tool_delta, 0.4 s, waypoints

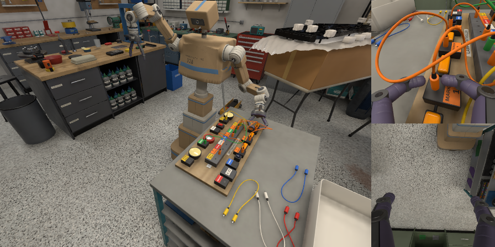R -342 330 1227, -1 100 -2, 80 0 -60, 126, tips 0 -74 146, 0 74 147. L 455 665 823, -29 46 -84, -94 3 34, 23, tips 0 20 130, 0 -19 131. Base. Camera 1551, 0 60 80, 100 0 0

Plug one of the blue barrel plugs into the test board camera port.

R500500500i500500500 L534490433500500500500t500500500i500500500 B500500500
